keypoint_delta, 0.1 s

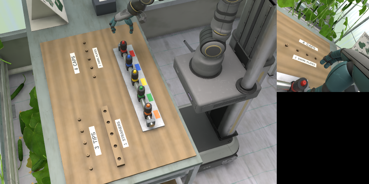R -68 953 977, 1 100 -2, -99 1 14, 60, tips 12 3 104, 20 76 105, 5 76 105. Base. Camera 1135, 0 82 57, 100 0 0

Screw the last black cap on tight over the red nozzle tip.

done
